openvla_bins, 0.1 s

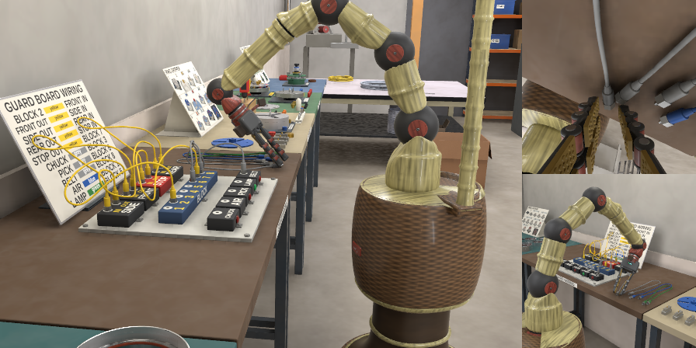R 53 -51 1805, 65 73 21, -33 2 94, 24. Base. Camera 1322, 1 -96 -27

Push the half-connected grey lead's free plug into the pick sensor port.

129 129 126 128 128 128 47 128 128 128
